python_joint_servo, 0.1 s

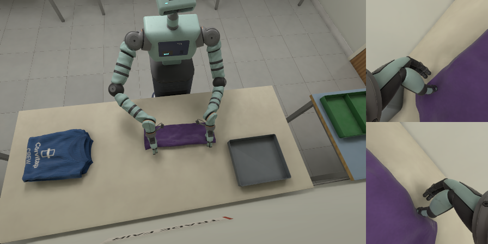R joints 53 40 -56 78 40 -61 76, 627 -188 21, 14 1 -99, 99 0 14, 30, tips 12 18 105, 18 60 106, 4 60 105. L joints 41 20 -25 76 28 -71 54, 630 164 22, 14 0 -99, -99 -1 -14, 29, tips 12 -19 105, 18 -60 106, 4 -61 106. Torso joints 265. Base. Camera 955 -130 1202, -39 12 -92, 15 99 6
right.servo_j([0.927, 0.701, -0.983, 1.369, 0.702, -1.062, 1.325])
right.gripper.move(0.030)
right.move_thumb(0.012, 0.018, 0.105)
right.move_index(0.018, 0.060, 0.106)
right.move_middle(0.004, 0.060, 0.105)
left.servo_j([0.713, 0.352, -0.432, 1.328, 0.487, -1.232, 0.947])
left.gripper.move(0.029)
left.move_thumb(0.012, -0.019, 0.105)
left.move_index(0.018, -0.060, 0.106)
left.move_middle(0.004, -0.061, 0.106)
torso.move(0.265)
base.move(0.000, 0.000, 0.000)

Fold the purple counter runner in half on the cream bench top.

right.servo_j([0.916, 0.709, -0.980, 1.396, 0.698, -1.077, 1.337])
right.move_index(0.018, 0.060, 0.105)
left.servo_j([0.699, 0.353, -0.430, 1.353, 0.486, -1.247, 0.953])
left.gripper.move(0.030)
left.move_thumb(0.012, -0.018, 0.105)
left.move_middle(0.004, -0.061, 0.105)
